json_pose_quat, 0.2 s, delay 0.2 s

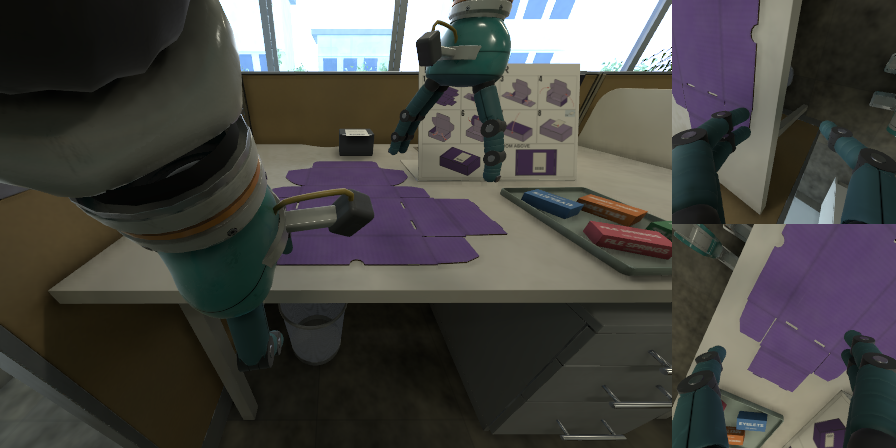R 521 -150 133, -1 5 -100, 81 59 2, 126, tips 0 -75 146, 12 74 147, -12 74 147. L 351 63 48, 45 2 -89, -88 -12 -45, 78, tips 0 49 146, 12 -46 147, -12 -46 147. Base. Head 0 32. Camera 191 0 223, 85 0 -53, 0 -100 0
{"right": {"position": [0.521, -0.150, 0.133], "rotation": [0.014, -0.452, -0.892, -0.018], "gripper": 0.126, "thumb": [0.000, -0.075, 0.146], "index": [0.012, 0.074, 0.147], "middle": [-0.012, 0.074, 0.147]}, "left": {"position": [0.351, 0.063, 0.048], "rotation": [0.161, -0.728, 0.645, -0.168], "gripper": 0.078, "thumb": [0.000, 0.049, 0.146], "index": [0.012, -0.046, 0.147], "middle": [-0.012, -0.046, 0.147]}, "base": [0.000, 0.000, 0.000], "head": [-0.001, 0.559]}

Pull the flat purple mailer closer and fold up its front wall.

{"right": {"position": [0.582, -0.117, 0.080], "rotation": [0.021, -0.615, -0.788, -0.023]}, "left": {"rotation": [0.159, -0.727, 0.646, -0.167], "gripper": 0.073, "thumb": [0.000, 0.046, 0.146], "index": [0.012, -0.044, 0.147], "middle": [-0.012, -0.044, 0.147]}}
